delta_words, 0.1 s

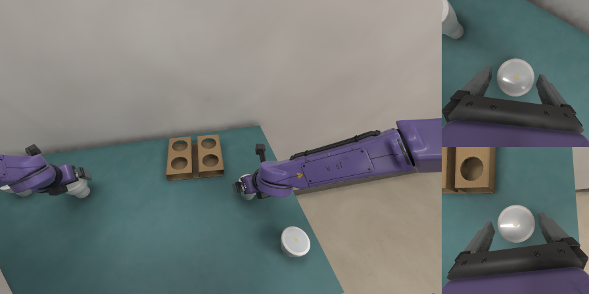R 97 560 354, -15 87 47, 96 0 30, 94. L -497 561 361, -23 87 44, 89 0 45, 94. Base. Camera 640, 0 73 68, 100 0 0

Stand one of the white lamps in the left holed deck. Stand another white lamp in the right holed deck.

R down 7 away 4 tipaway 0 L left 1 down 7 away 4 tipaway 0 B500500500
